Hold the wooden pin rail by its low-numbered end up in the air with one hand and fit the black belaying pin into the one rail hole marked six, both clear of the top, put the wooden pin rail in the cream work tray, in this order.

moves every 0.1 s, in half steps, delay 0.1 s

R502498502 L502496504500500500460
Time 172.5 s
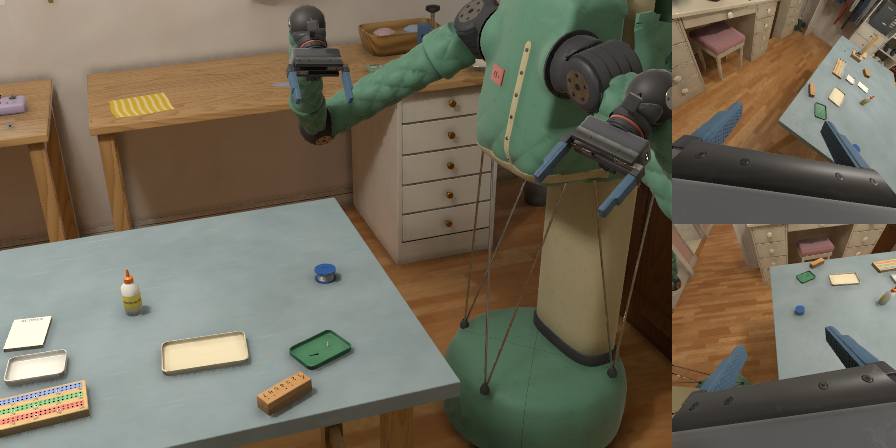C527 R487640676517559421405487470110e480700804 L583633531430554452436485576110e690706572

L490502504498500500460
L472512503498502498460
R500496504 L450524503498504498460
L432532504494504498460
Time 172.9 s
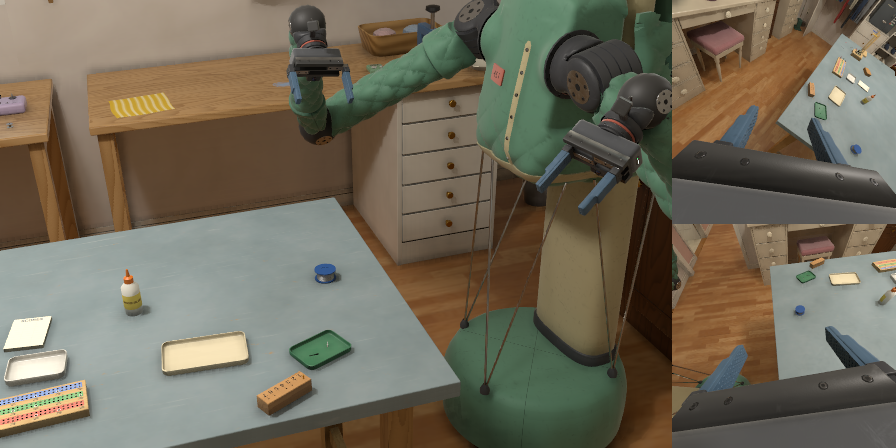C527 R488640676517559421405487470110e480700804 L580634531430554452437486576070e690706571

L410540506492504496463
L390546507492506494500
L380546507492508492500
L378546507492508490500e472424441
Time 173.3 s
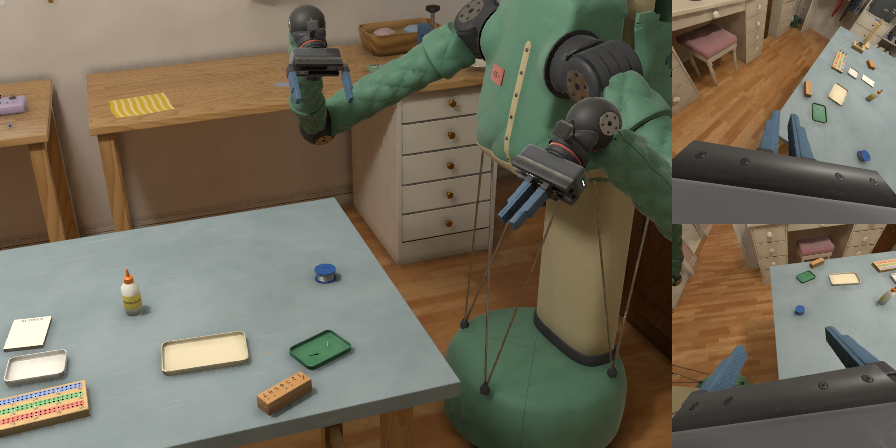C527 R487640676517559421405487470110e480700804 L557645531431554452440493579013e688701567

L386544507496510486500
L396542509499510480500
L412536508503508478500
L440524508506506482500
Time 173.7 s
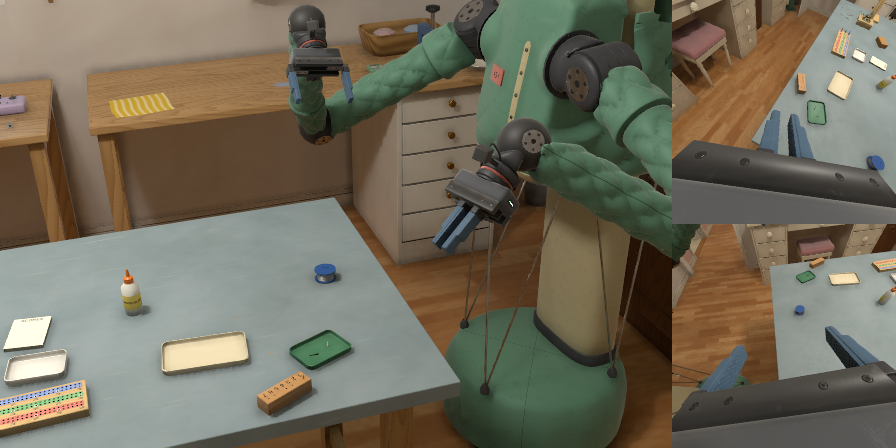C527 R487640676517559421405487470110e480700804 L532656532435562455444502583013e681682553

L462514505506504486500
L470510505504504490500e477422471
L474510505504504490500e477426475
L476512503504504490500e460478485
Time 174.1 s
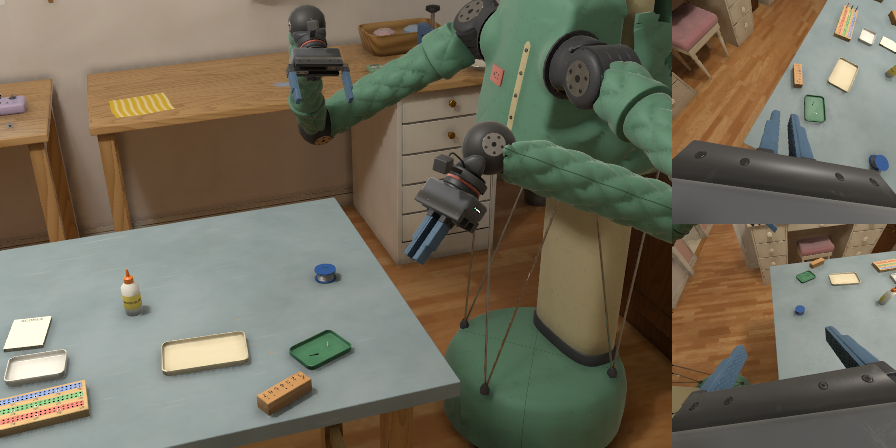C527 R487640676517559421405487470110e480700804 L523660533441570459447505585013e675662544

L472510503504504490500e440536494
L466516505506504488500e420570500
L460518505506504484500e408568500
L456522507508506482500
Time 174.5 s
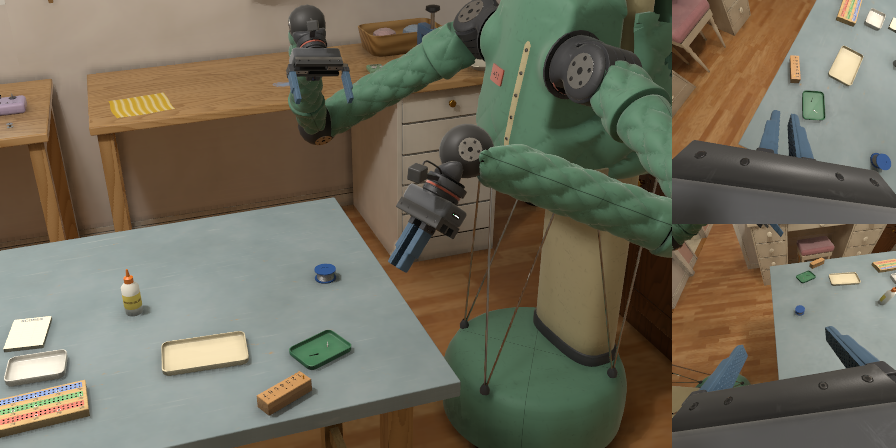C527 R487640676517559421405487470110e480700804 L516664533447577464450506586013e665663542

R502498504 L456520507508506482500
L450526507509506478500
L438536510513508472500
L428546510517510466500
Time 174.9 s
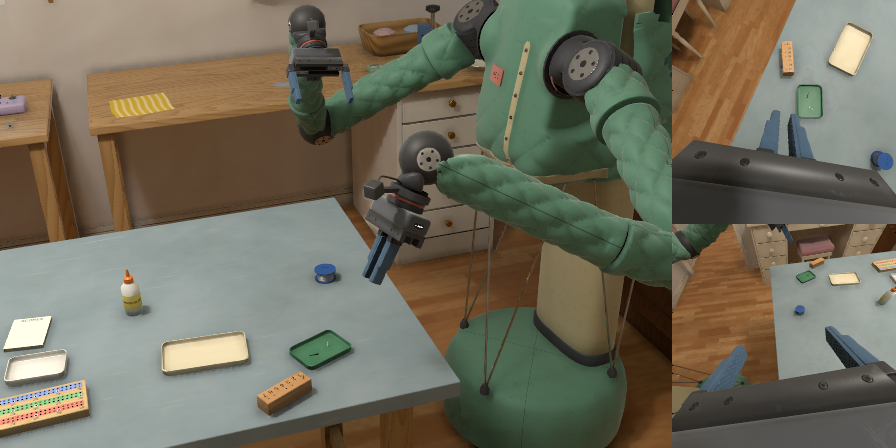C527 R487640676517559421405487470110e480700804 L505671534459587472456508589013e645673542

L424556510521512461500
L428562512521512461500
L440562514521512463500e386496519
L456560511519510469500e418472508
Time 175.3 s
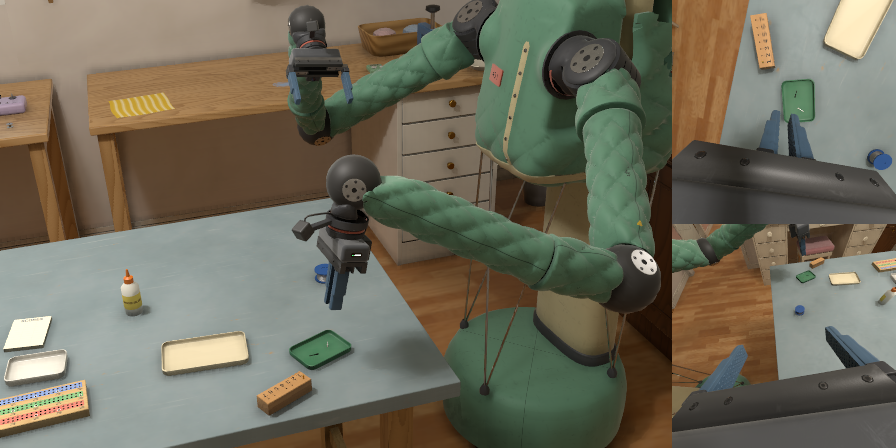C527 R487640676517559421405488470110e480700804 L488685536484598490466504594013e617678546

L474552507513504478500e450468501
L486550506510500486500e468468497
L494538502e484478496
L498526500e490494500
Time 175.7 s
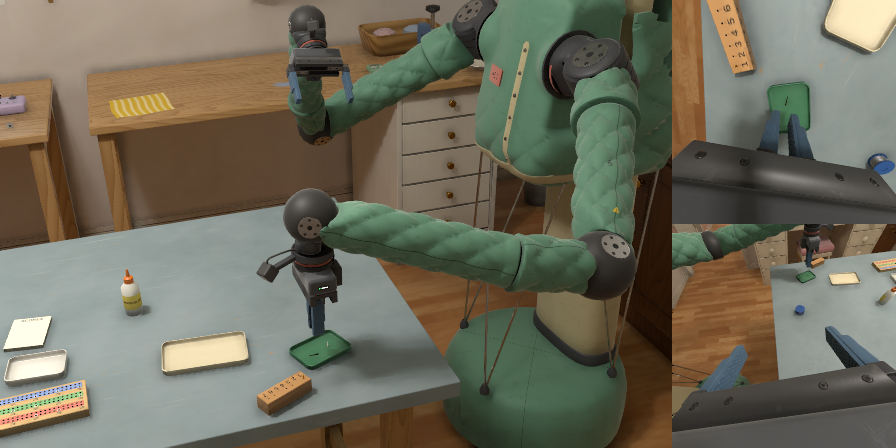C527 R488640676517559421405487470110e480700804 L482697537500600500469500595013e606671546

L500512502500500500500e488504504
L500502502
hold
hold
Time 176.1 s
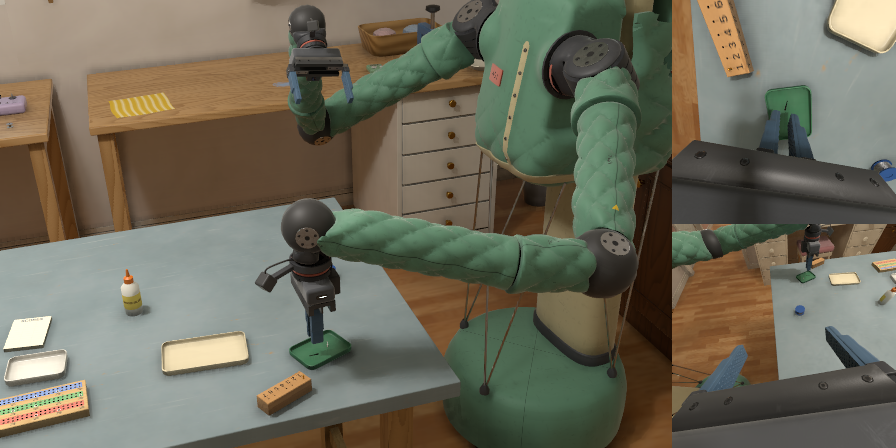C527 R487640676517559421405487470110e480700804 L482700537500600500469500595013e606670545

hold
hold
L502494504
L504492504
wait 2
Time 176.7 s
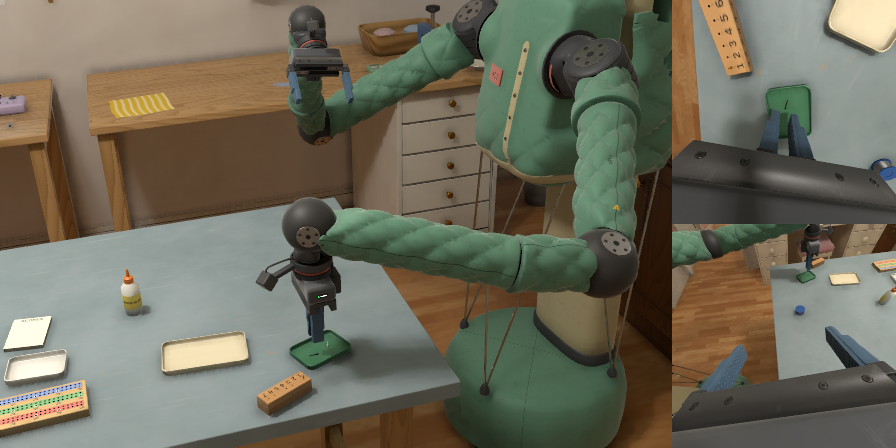C527 R487640676517559421405487470110e480700804 L482699537500600500469500595013e606670545

hold
L500506504
L500516504
L498524504
L498524504
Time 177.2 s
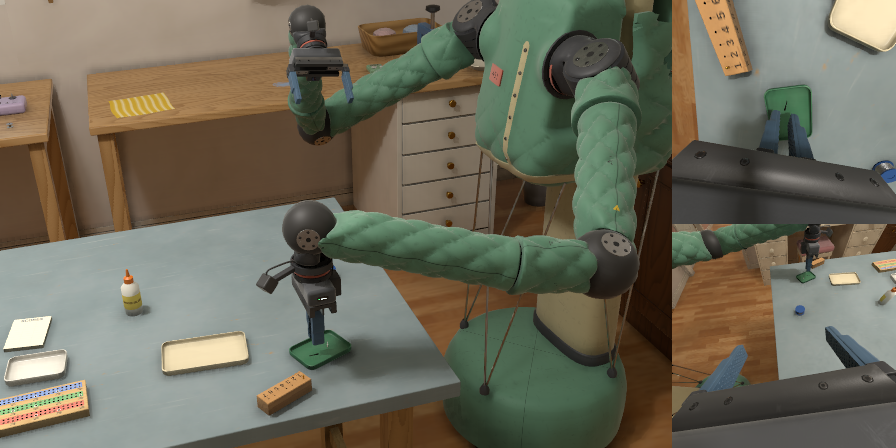C527 R488640676517559421405487470110e480700804 L482702537500600500469500595013e606671545

L500522504498500500500
L500518504
L500512504
L500508502
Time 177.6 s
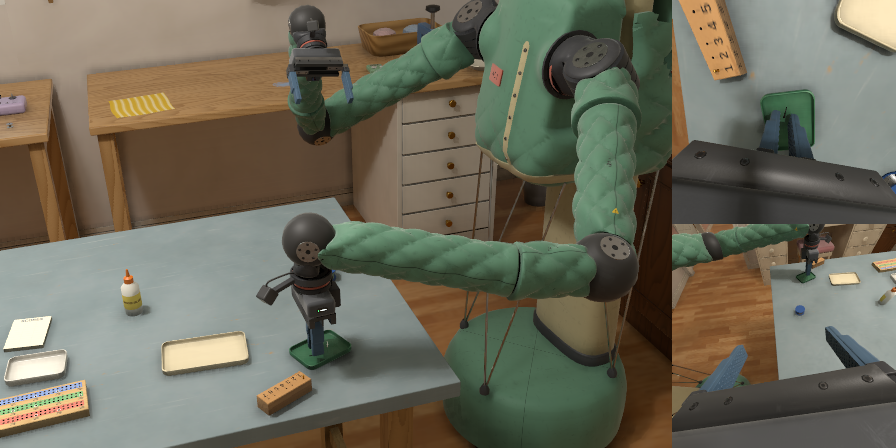C527 R487640676517559421405487470110e480700804 L482707537500600500469500595013e606672546

L502506502
hold
L502498502
L500498502500500500487
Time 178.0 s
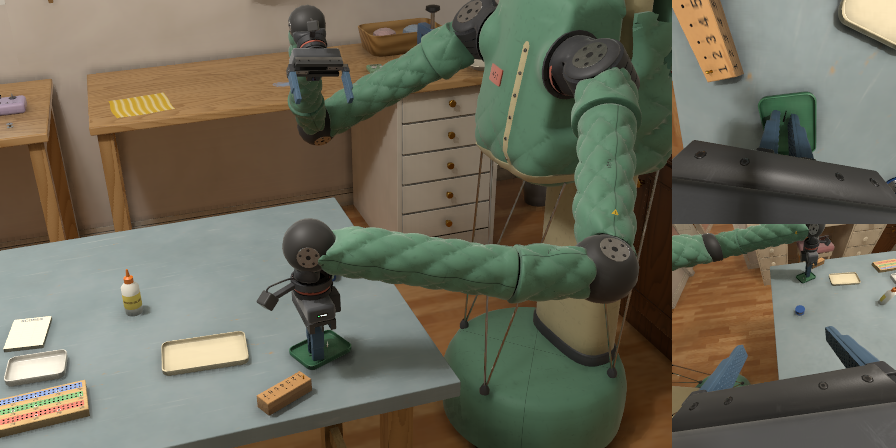C527 R487640676517559421405487470110e480700804 L482709537500600500469500595013e607673546

hold
hold
hold
hold
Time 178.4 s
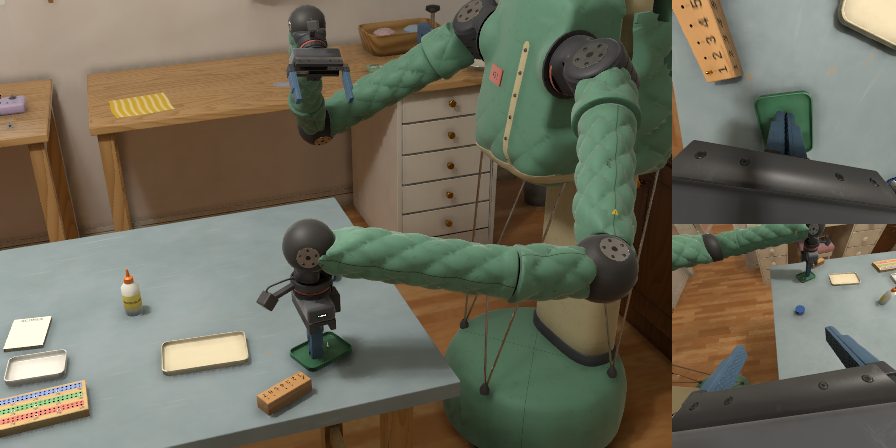C527 R488640676517559421405487470110e480700804 L482709537500600500469500595002e607673546

hold
L500488504
L500474508
L495458520500498502500
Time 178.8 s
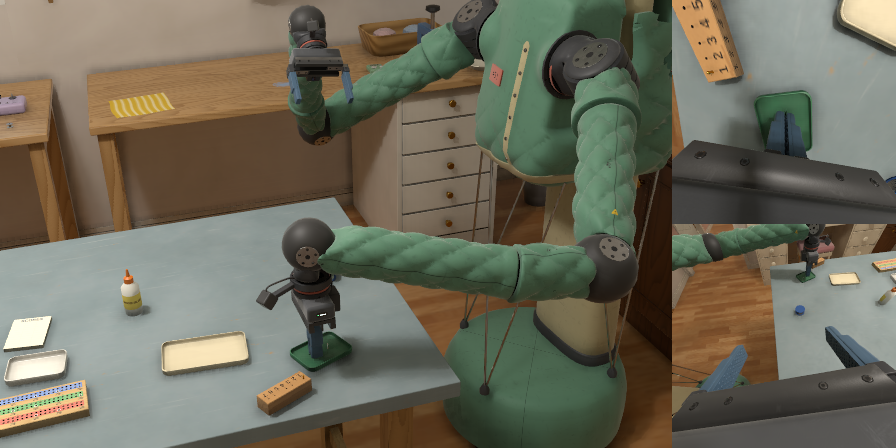C527 R487640676517559421405488470110e480700804 L482708538500600500469500595002e606673546

L489448534500492502500
L479448555500478500500
L470452573500466498500e448486511
L462464587500456498500e444468507
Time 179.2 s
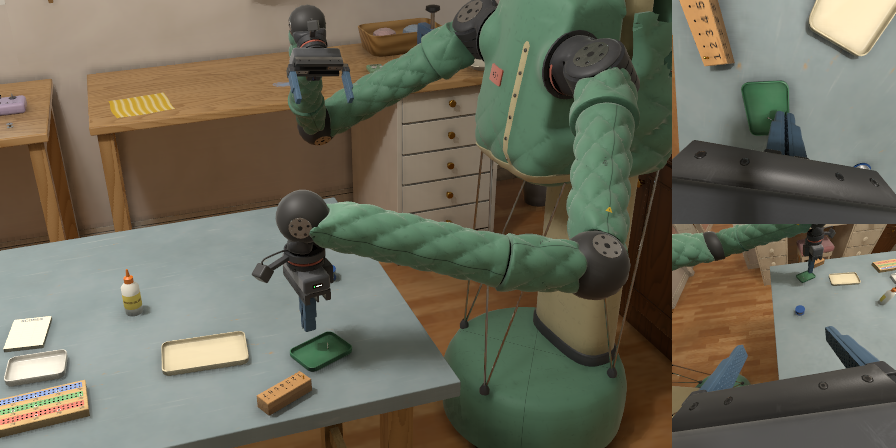C527 R488640676517559421405487470110e480700804 L478699547499600500458500591002e603671546

L462474589500452500500e446472509
L462486593500452500500e444484515
L462494593500450500500e440490520
L462504589500450500500e441510528
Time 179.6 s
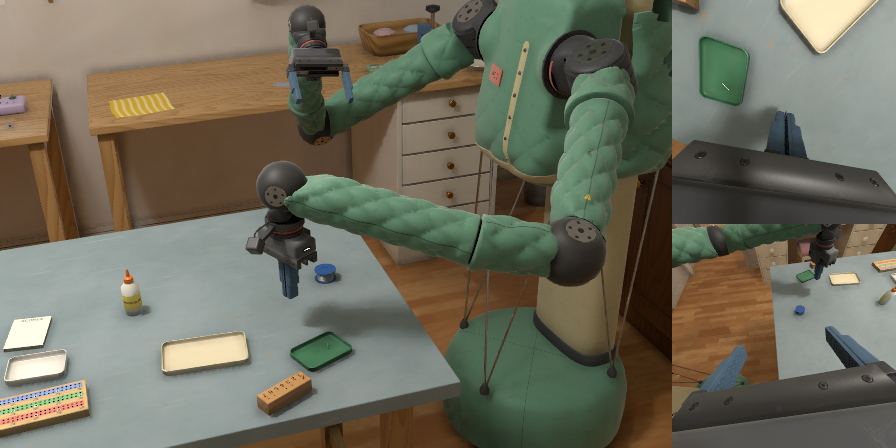C527 R487640676517559421405487470110e480700804 L469695566500600499429501570002e593665548

L462514591500452502500e437528536
L466526581500458500500e445532535
L474534567500466500500
L481540551500480500500
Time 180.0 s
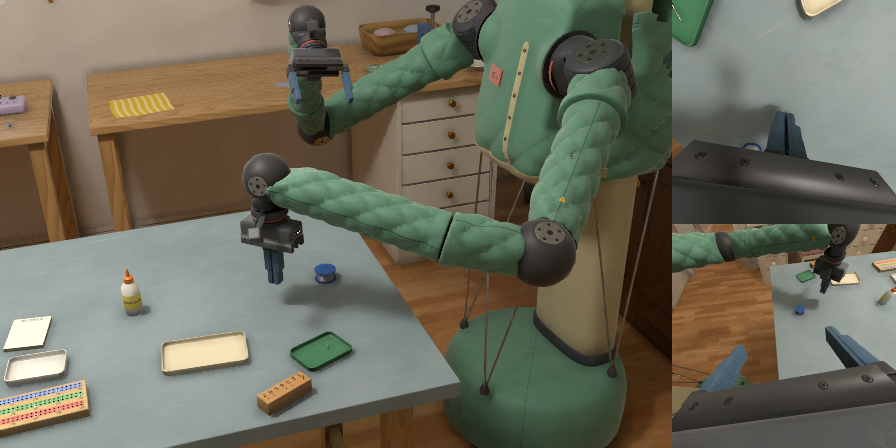C527 R487640676517559421405487470110e480700804 L461699584501600500409501542002e582668553

L489540534
L494532518
L498522508500500502500
L500512502
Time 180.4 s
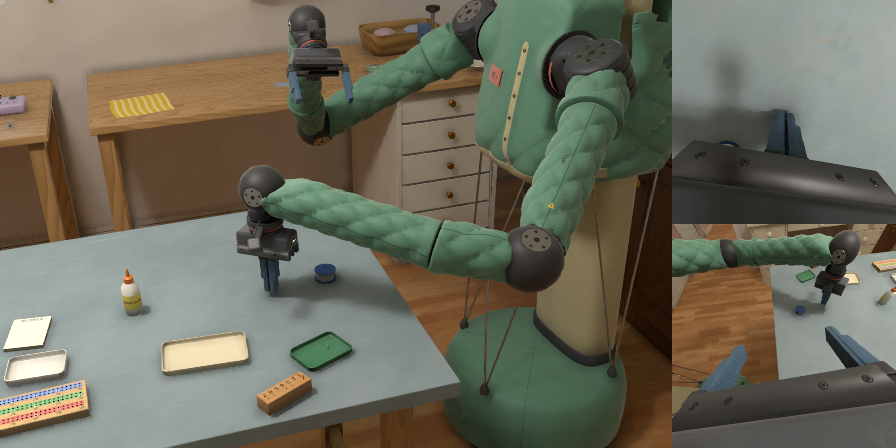C527 R487640676517559421405487470110e480700803 L459708590501600500407501537002e579673557

L500508502
L500504502
L502502502
hold
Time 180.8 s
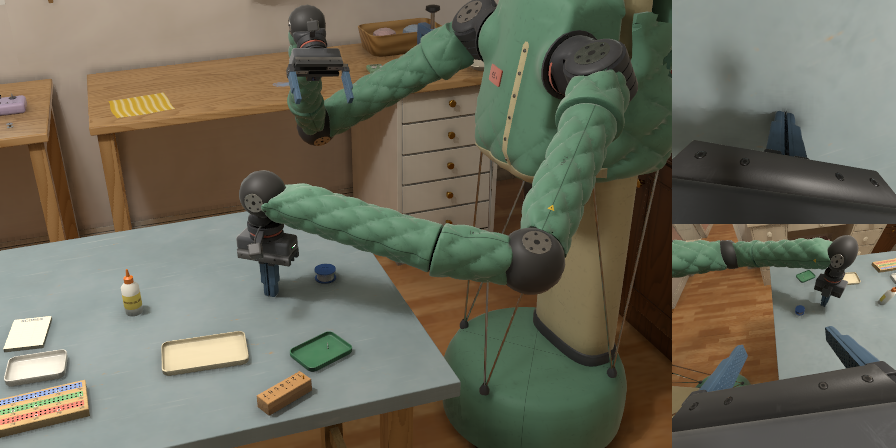C527 R487640676517559421405487470110e480700804 L459710590500600500407500537002e579675557

L502496502500500500514
hold
hold
hold
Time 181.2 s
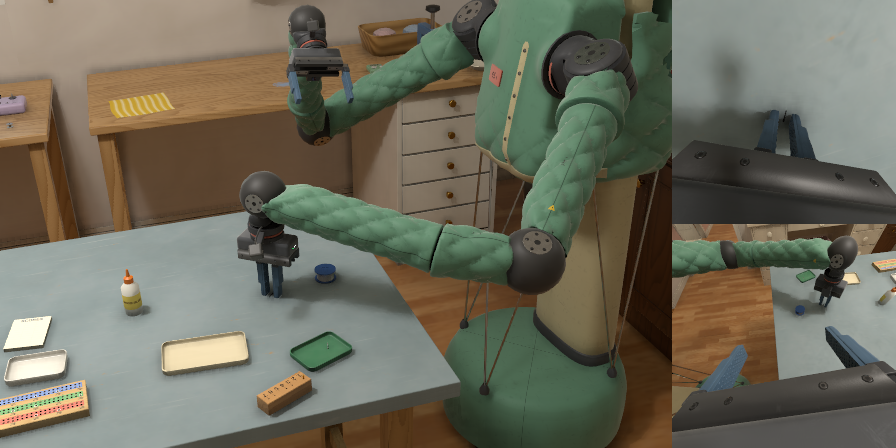C527 R488640676517559421405487470110e480700803 L459710590500600500407500537016e579675557

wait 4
L500498504
hold
hold
L500498502
hold
R500498500500500500485 L500494502500500500536
R498504490498496506500 L500478502
R495512478498492510471 L504458498
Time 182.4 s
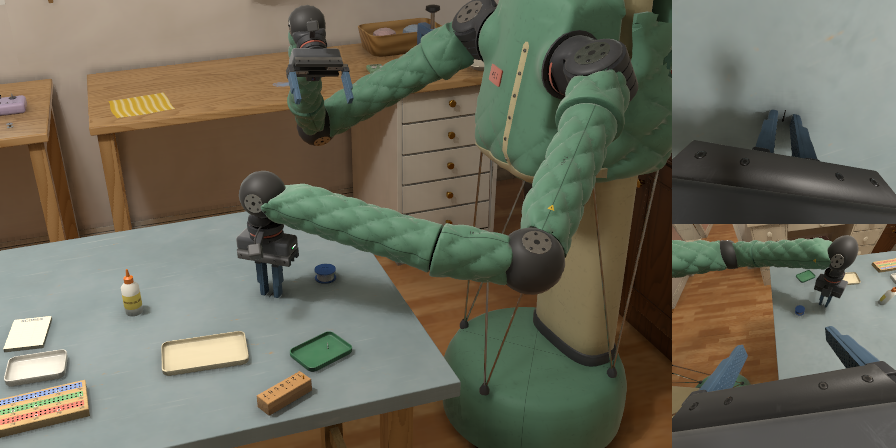C527 R487640675517559421406487470110e480700803 L458710590500600500407500537030e579675557

R491520466496488516500 L510438486496500504500
R487524452495482524481 L515424472492502508500
R484528440493478530500 L523420453484508514500
R482530430491474536485 L528420433477514523500
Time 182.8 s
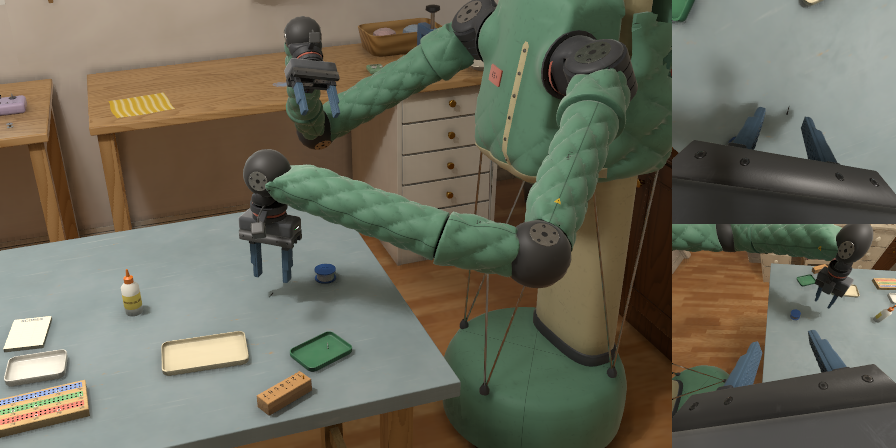C527 R485646666517559421413472460066e480701799 L461696585495600495408498539052e581670554

R482528428491472538500 L532436423473516527500
R480528428491470540486 L536444415471518529500
R480526432491470540500e499500454 L536458413469518527500
R480526432491470540486e499498450 L538466407467518525500
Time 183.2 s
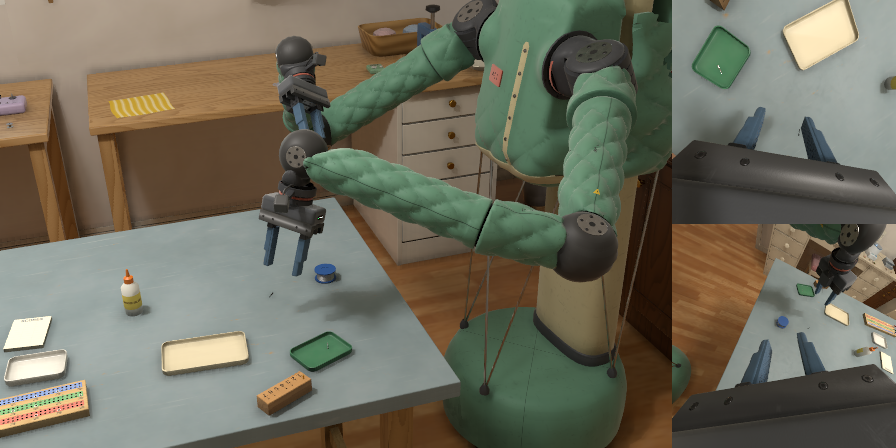C527 R480653650518559421435447445037e479701790 L468683567474594477415489551052e597662545

R480526432497470540500e491484450 L540478403467518523500
R480526438503470540490e483470450 L540490403469516521500
R481524442507470542500e481462448 L539502399470516517500
R483524446509470540500 L537514399474518511500
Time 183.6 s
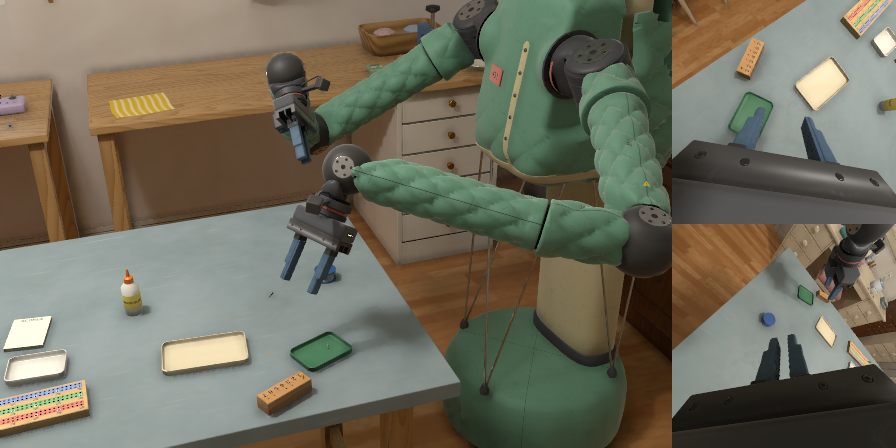C527 R476659636518563424465432435012e476697779 L475680548457582461423490563052e619656539

R485520452511472534500 L532530409482516502500
R485518458511474530500 L526542423488512496500
R487514466509478526500 L513548444492508496500
R491512474507482520500 L505548462496506496500
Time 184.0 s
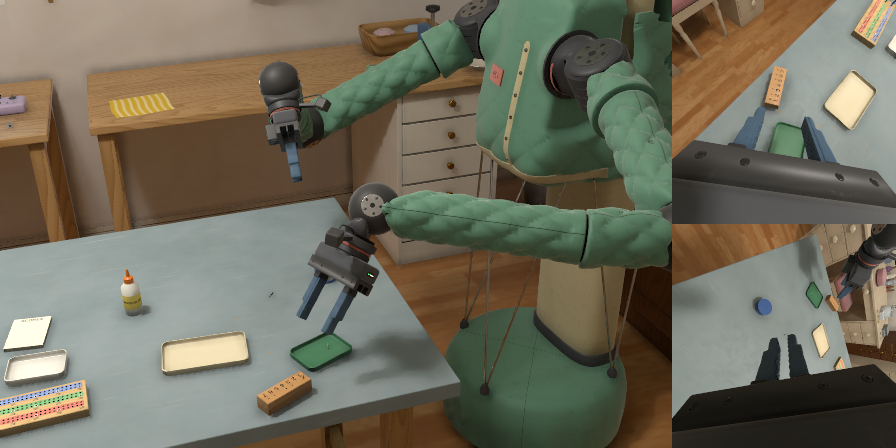C527 R472665624515574434502433425012e472688770 L482688526450574455432498573052e634654537

R496508482506486514500 L500538482
R496502488504490510500 L498524492
L498510500
R500498502 L500502502
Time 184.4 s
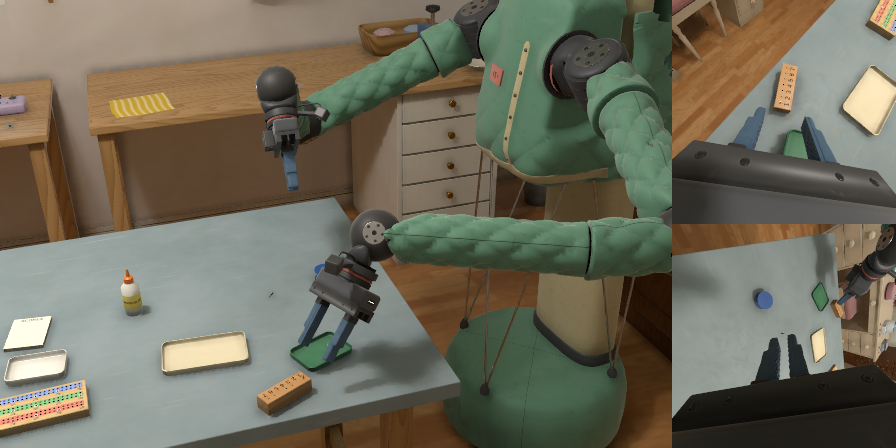C527 R471667619514578439515437424012e471683765 L482697521450575456434500575052e636656537

L502496502
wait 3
R502496504
R502494506
hold
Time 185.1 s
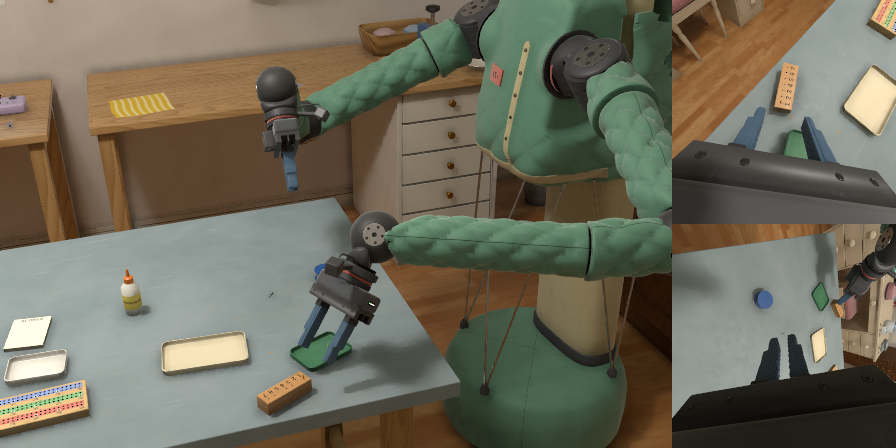C527 R471667620514578439515437424012e471683765 L482697521450575456434500575052e636656537

hold
hold
R502496502 L498502498
L492508492
L486516488498500502500
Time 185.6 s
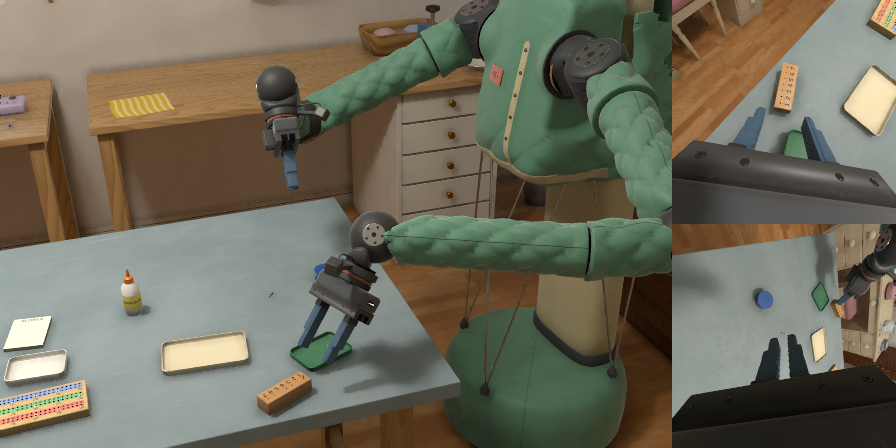C527 R471667620514578439515437424012e471683765 L482697521450575456434500575052e635656538

L484522484
L482526484
L482524484
L486520486
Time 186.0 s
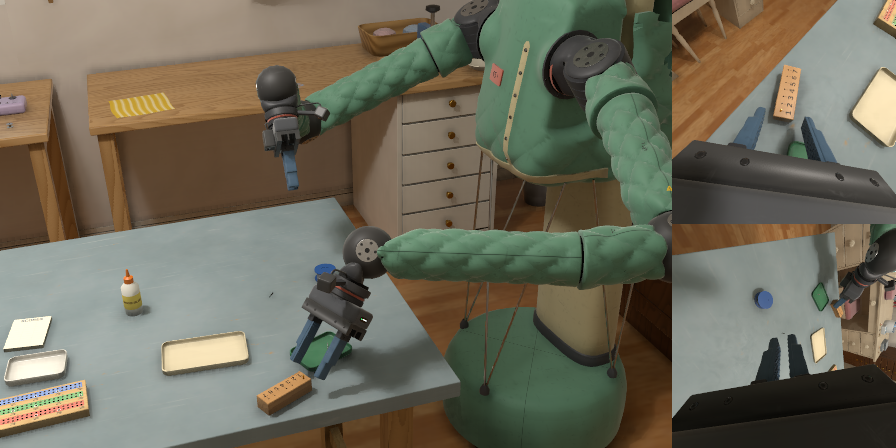C527 R471667620514578439515437424012e471683765 L478703517450574455433500575052e632659538

L490516490
L492508494e478506503
L496502498e480506503
L498498500e484506502
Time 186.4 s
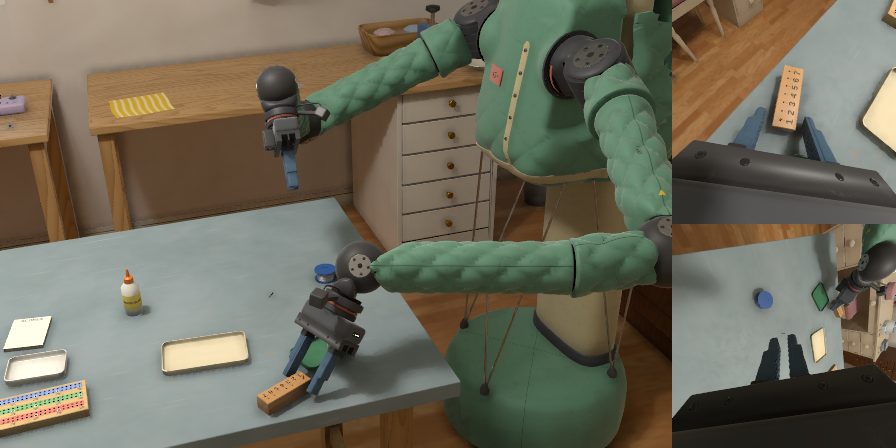C527 R471667620514578439515437424012e471683765 L475707514450574455434500575052e629661539

Le484506502
hold
L502496502500500500460
L502496502500500500460
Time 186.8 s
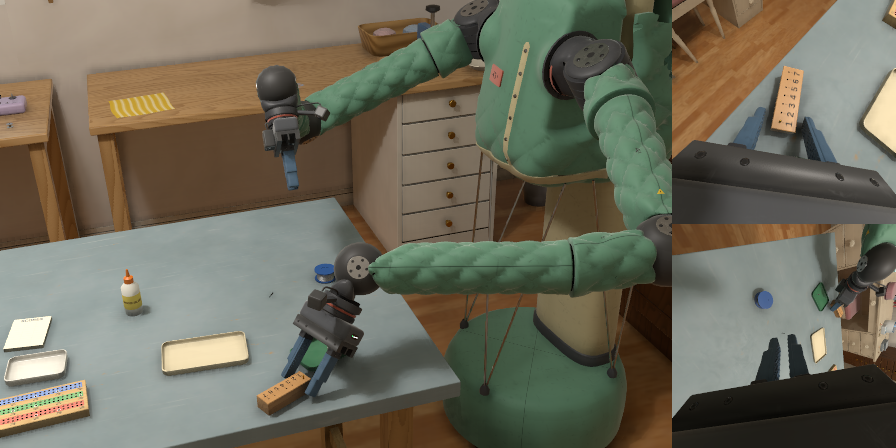C527 R471667620514578439515437424012e470683765 L475708514450574455434500575052e629660539

L502494502500500500460
L500494502500500500460
L500496502500500500490
L502496504500500500490
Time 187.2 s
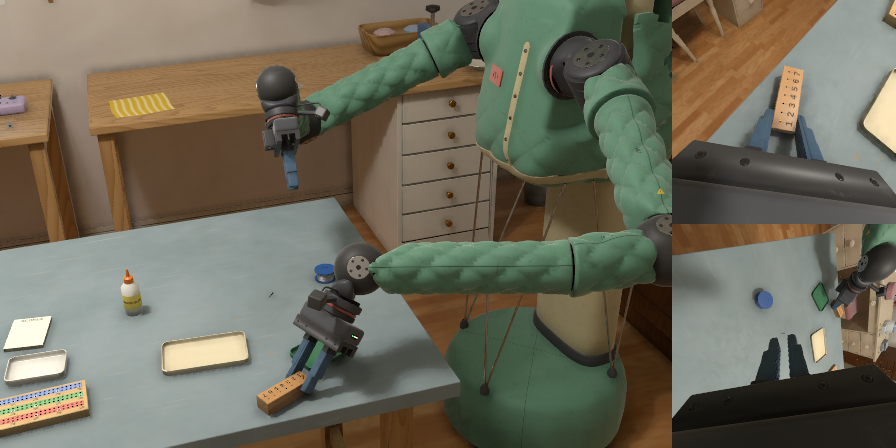C527 R471667620514578439515437424012e470683765 L475708514450574456434500575030e629660539

L502496504500500500490
hold
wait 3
R498506494502494506500 L500476502
R494518482506486514500 L500456506
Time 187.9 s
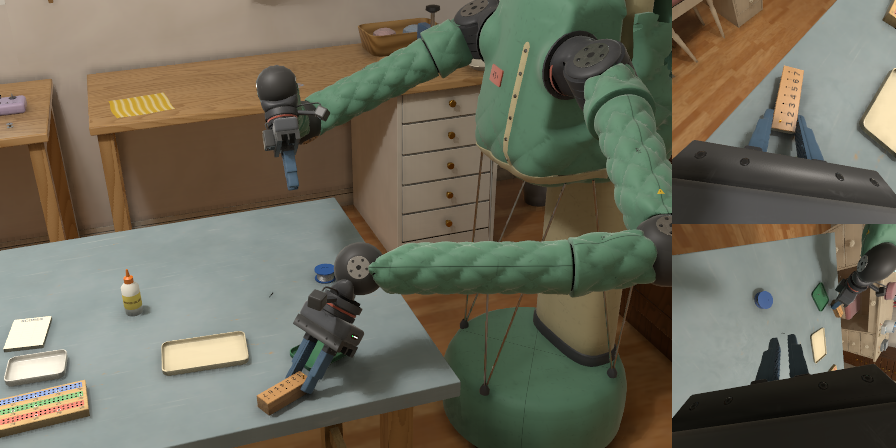C527 R471667620514578439515437424012e470683765 L475708514450574456434500575030e629660539

R491524470513476520500 L498436514498508502500
R489528460517468526500 L495424526494518506500
R487530454519460530500 L491424542492530510500
R483532450523450533500e502444414 L486430560492542514500
